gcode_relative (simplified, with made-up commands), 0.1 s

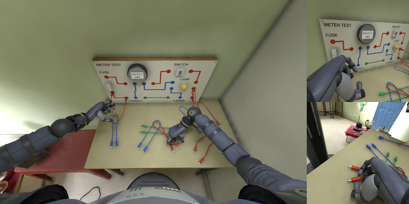R 351 -135 2, -38 -7 -92, -19 98 0, 10, tips 17 29 107, 17 65 108, 6 44 74, -10 40 66, -22 39 59. L 450 203 192, 19 -67 -72, -97 0 -26, 16, tips 17 -25 106, 17 -69 108, 7 -43 74, -10 -40 66, -21 -39 60. Base. Head 0 52. Camera 126 0 694, 62 0 -78, 0 -100 0

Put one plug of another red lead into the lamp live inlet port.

T1 G91 G1 X-0.1 Y0.6 Z-1.7 A0.0 B0.0 C0.0 S6.8
T1 M100 (index) 0.6 -2.2 0.3
T2 G91 G1 X0.0 Y0.0 Z0.0 A0.0 B0.0 C0.0 S16.7
